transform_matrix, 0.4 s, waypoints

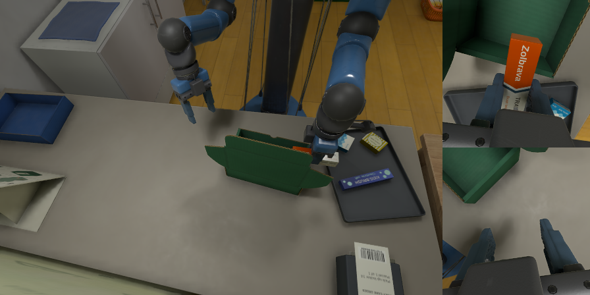R 493 -196 171, 27 23 -93, 79 -60 9, 60. L 532 144 116, 0 1 -100, -100 -4 0, 32. Base. Camera 877 20 719, -45 -20 -87, -26 96 -9
right matrix: 0.542 0.795 0.274 0.493 0.766 -0.601 0.229 -0.196 0.346 0.086 -0.934 0.171; gripper: 0.060
left matrix: 0.042 -0.999 0.000 0.532 -0.999 -0.042 0.007 0.144 -0.007 0.000 -1.000 0.116; gripper: 0.032
base: 0.000 0.000 0.000

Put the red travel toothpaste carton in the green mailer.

left matrix: -0.067 -0.998 0.000 0.511 -0.998 0.067 -0.002 0.020 0.002 0.000 -1.000 0.107; gripper: 0.031
